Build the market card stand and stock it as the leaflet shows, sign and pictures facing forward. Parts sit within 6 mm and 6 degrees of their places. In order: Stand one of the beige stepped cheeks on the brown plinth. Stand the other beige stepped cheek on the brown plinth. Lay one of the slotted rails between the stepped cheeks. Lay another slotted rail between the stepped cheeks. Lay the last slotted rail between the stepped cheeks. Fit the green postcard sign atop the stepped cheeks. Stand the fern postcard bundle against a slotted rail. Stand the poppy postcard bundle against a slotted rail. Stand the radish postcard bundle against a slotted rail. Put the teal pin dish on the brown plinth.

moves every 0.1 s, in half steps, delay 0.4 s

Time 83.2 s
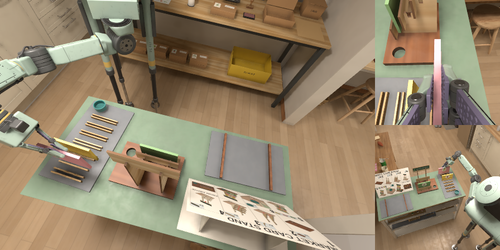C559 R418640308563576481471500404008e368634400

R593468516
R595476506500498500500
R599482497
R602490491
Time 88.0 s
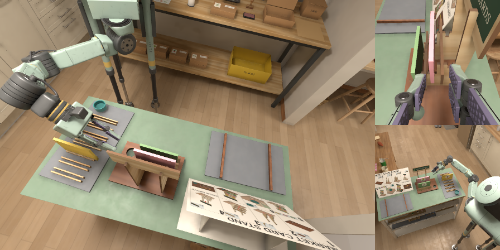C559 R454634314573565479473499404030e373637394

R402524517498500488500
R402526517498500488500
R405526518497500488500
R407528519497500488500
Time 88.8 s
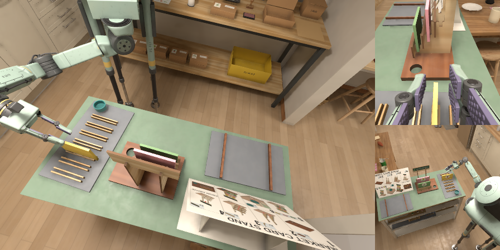C559 R410644322584549476472500404030e358657415

R433562526495500485500e497538532
R443566526495500485500e503542529
R461562520497500488500
R474554515497500492500
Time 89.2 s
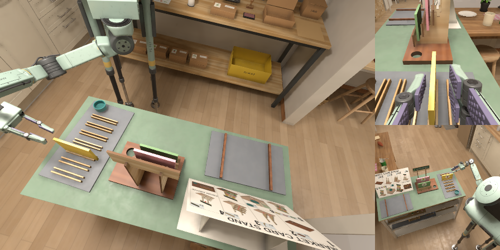C559 R390653327588539473471500404030e357666422

R490532509499500497500
hold
hold
hold
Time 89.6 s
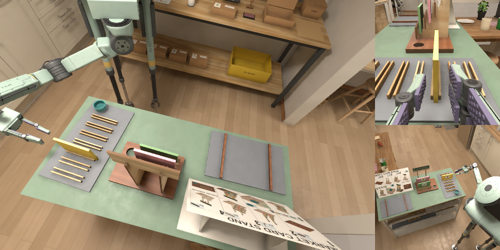C559 R379667332592528472471500404030e358675428

R518512493
R538526488501500498500
R547534485
R545532486
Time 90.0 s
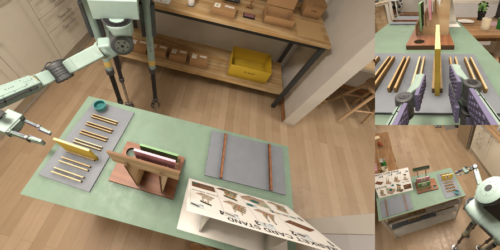C559 R379669333592528472471499404030e358678429

R537524490
R525516493
R512508497
hold
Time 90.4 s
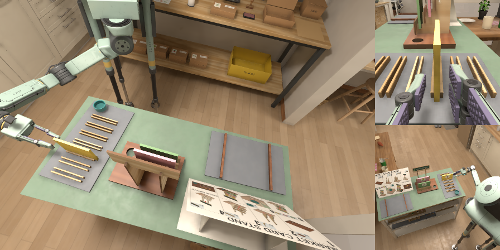C559 R387675330592527472471500404030e360682429

R500500500
R500500500500500500470
hold
hold
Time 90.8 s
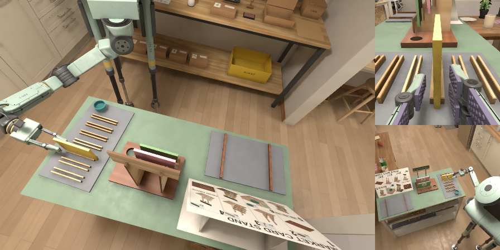C559 R391678329592527472471500404030e362685429

hold
hold
hold
hold
hold
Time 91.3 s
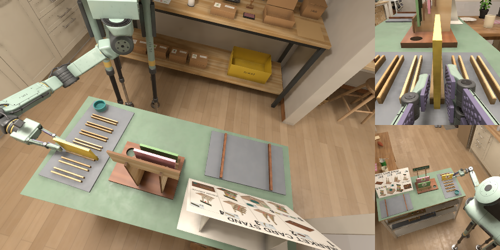C559 R391678329592527472471500404015e362685429

R500490500
R500468500
R507444499
R517430496
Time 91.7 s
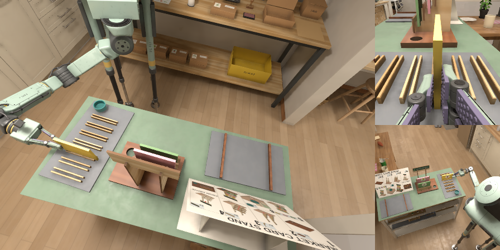C559 R391678329592527472471500404008e362685429

R534420493
R548418490
R558420486
R565424486
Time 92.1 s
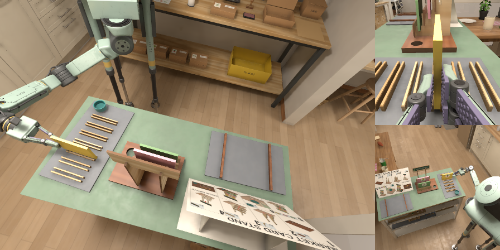C559 R392672329592528472471500404008e361682428

R572426485
R574428484e500462470
R574430484500498500500
R576432485
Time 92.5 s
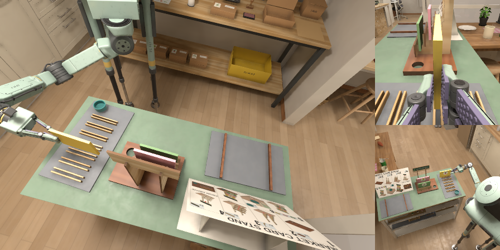C559 R401654326592528472471500404008e359676424

R575438482499500497500
R578442479499500497500
R586448478
R586456476
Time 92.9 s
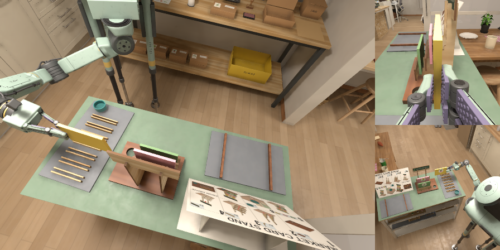C559 R418638323592529473472500404008e360667417

R591472471499498497500
R590498467
R580528465
R565556465500500500500
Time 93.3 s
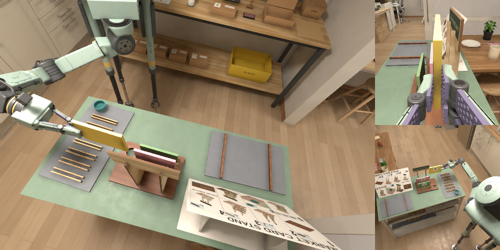C559 R435625318592528473472500404008e363659408

R553570466
R543568470
R535556478
R530536485498500499500
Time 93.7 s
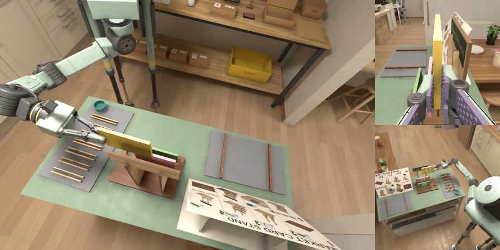C559 R454624311593528475473500404008e370656398

R522520490
R510508496
hold
hold
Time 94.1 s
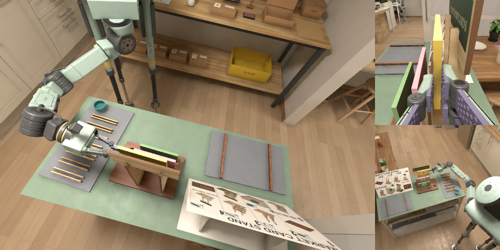C559 R465638305593528475474500404008e376662394

hold
R499502497
R501504494
R502506496
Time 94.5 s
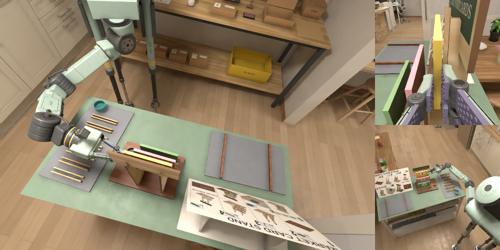C559 R468641303593528475474500404008e377664393

R503508499
R500510500
R500514500
R500516500
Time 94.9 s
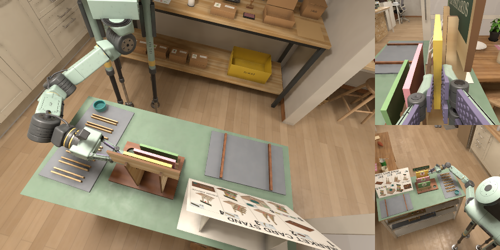C559 R468642303593528475474500403008e377664393

R500518500
R499514502
R499510502
R498506499
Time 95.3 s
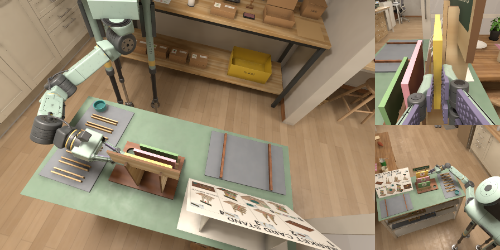C559 R468644303593528475474500403008e378665393

hold
hold
hold
R501504498501500503510
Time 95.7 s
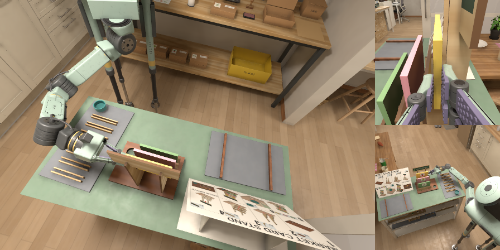C559 R468647303593527475474500403008e378667394

R501504498501500503508
hold
hold
R490496504
R470494509
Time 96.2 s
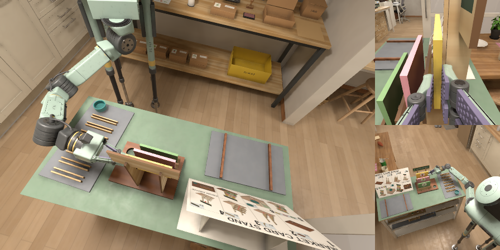C559 R468647303593528475474500403010e378667393

R456498522501500503500
R451506544503500508500
R448514565505500515500
R448520576505500519500e446488562
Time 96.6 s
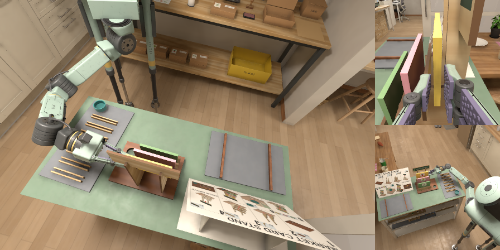C559 R466647303593528475474500403016e377667394

R445524583507500520540
R446522586507500520540
R445524588507500520540
R448524587507500520540
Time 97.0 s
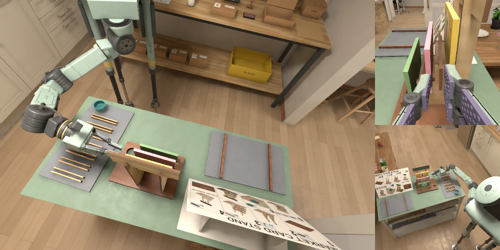C559 R455649314590536475473500404016e370667402

R448524587507500520540
R450524587506500518539
R450524587506498516500
R450524587506498516500
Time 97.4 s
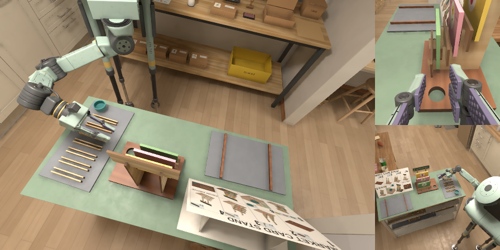C559 R443654333583550476472500404034e358666418

R450524587506500516500
R451526590505500515500
R453524586505498513500
R453524584505498513500e498500586
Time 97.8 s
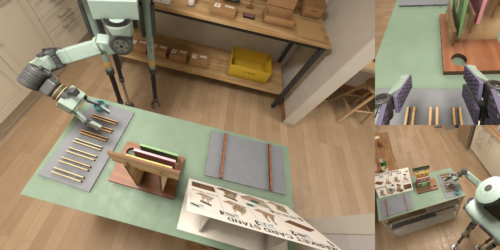C559 R432659353576561477471500404070e352665436

R456522579505500513500e502500581
R464520565504500510500e506504568
R478516543503498508500e505502539
R490508518503498503500
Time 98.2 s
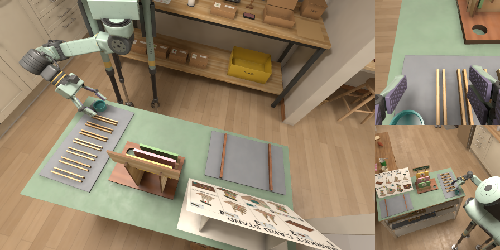C559 R421665372569569479470500404077e350667455

hold
hold
R500500500
R500510500
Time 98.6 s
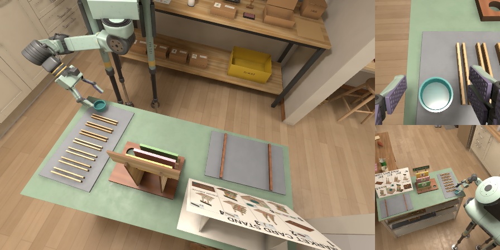C559 R415669384564574480470500405077e351669470

R499528502
R499538502
R500538500
R500532500
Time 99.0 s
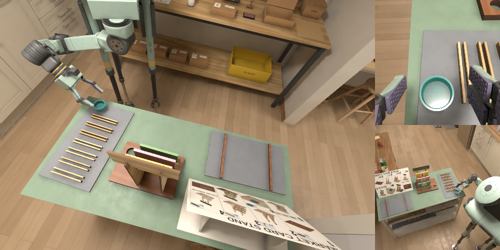C559 R415669384564574480470500404077e351668470

R500526500
R500516500
R500508500
hold
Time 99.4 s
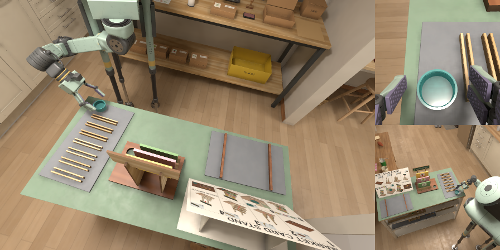C559 R415677384564574481471500404077e353674472

hold
R500500500500500500473
hold
hold
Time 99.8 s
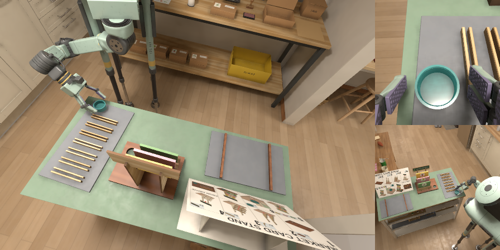C559 R415680384564574480470500404077e354676473

hold
hold
hold
hold
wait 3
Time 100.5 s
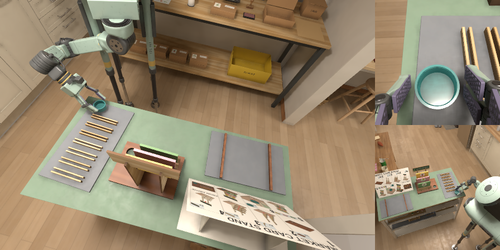C559 R415680384564574480470500404063e354676473

R503490497500500500493
R508476491
R520468478500498500504
R538468462
R551468448
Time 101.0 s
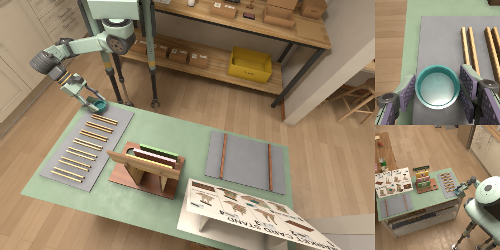C559 R415680384564574480470500404055e354676473

R559470438
R563472433
R562480431498500499500
R564486425
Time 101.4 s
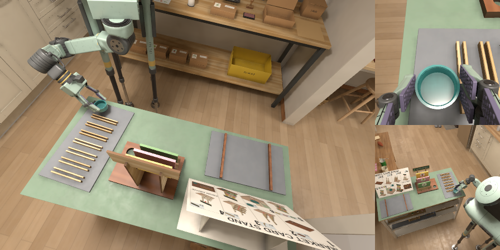C559 R419674379564575481472501404055e351671465

R561494422498500499500
R557502422498500499500
R558508420
R556514419500500500500
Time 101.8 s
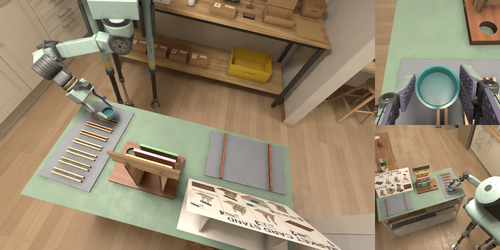C559 R433668365564575482472501404055e349662444

R553516422498500499500
R548518427498500499500
R543518434
R533518449
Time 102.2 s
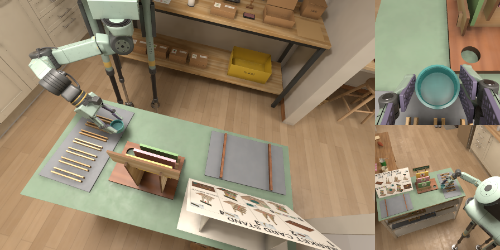C559 R446668348564575483473501404055e354657423

R521520466
R510516481500500500500
hold
hold
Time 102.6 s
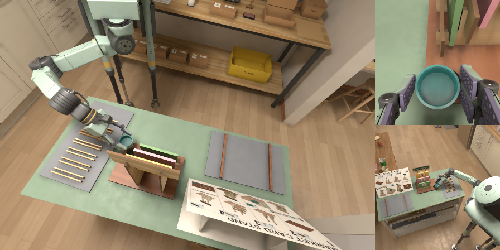C559 R457671332565574483474501403055e362655408

hold
hold
hold
R500508500
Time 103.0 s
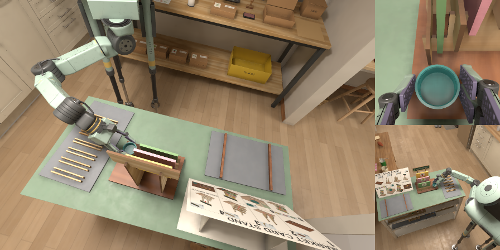C559 R460674327565574483474501403055e366656403

R498516499
R498518499
R500516500
R500516500499500502500
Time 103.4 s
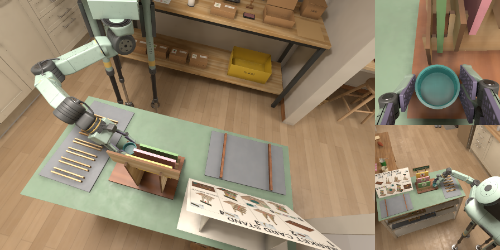C559 R460675327565574483474501404055e365656403

R500516500
hold
hold
R500504500500500500516
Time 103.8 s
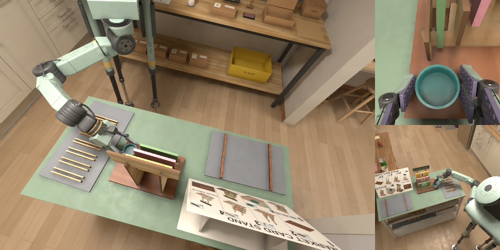C559 R460678327564575483474501404055e365658404

hold
hold
hold
hold
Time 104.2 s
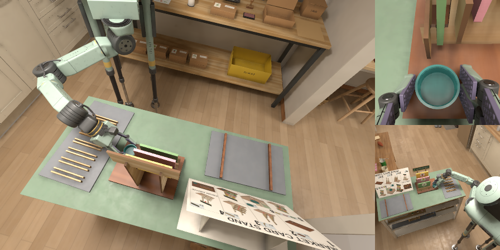C559 R460680327564575483474500404055e365659404

hold
R500496500
R495482502
R490466504
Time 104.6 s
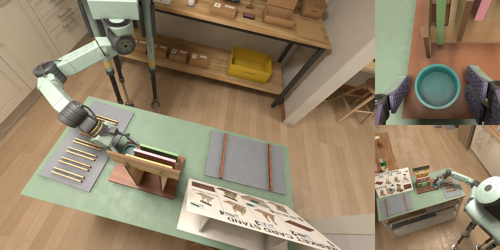C559 R460680327564575483474500404071e365659404

R483452510
R478440517
R470432524
R463426530
R463428532
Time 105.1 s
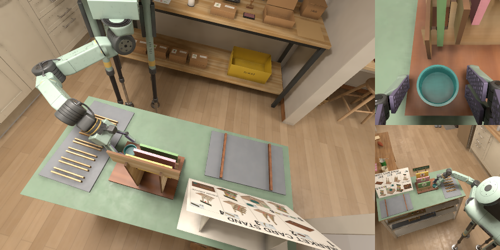C559 R459677327564575483474500404071e365657405

R466434529500498500540
R469442526500498500540
R476452520500500500540
R486472512501500498540
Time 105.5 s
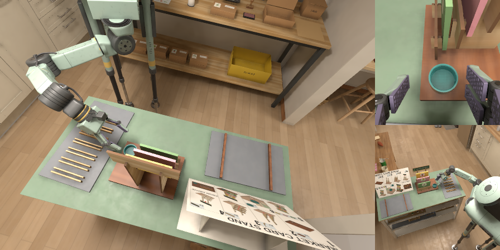C559 R452662332564575482473500404071e361650409

R497494503501500498535
hold
hold
hold
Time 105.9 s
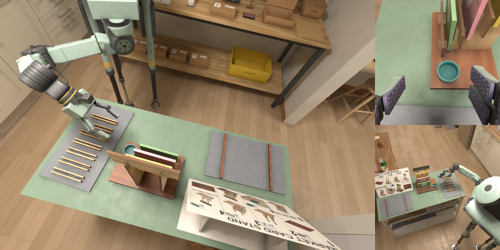C559 R446648338564575482474499404085e358644413

hold
hold
hold
hold
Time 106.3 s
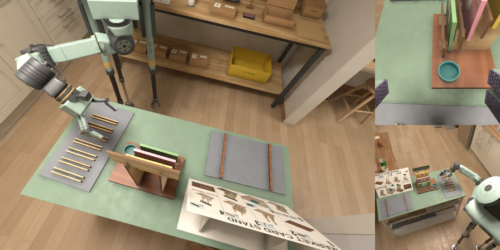C559 R445648339565574482474500404118e358644414

hold
hold
hold
hold
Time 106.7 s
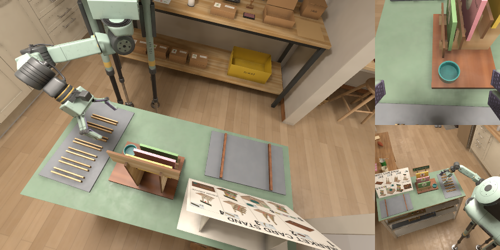C559 R445648339565574482474500404120e358644414

hold
hold
hold
hold
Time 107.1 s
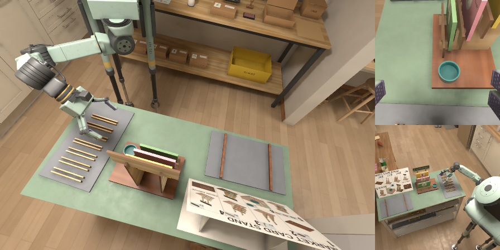C559 R445648339565574482474500404120e358644414

done
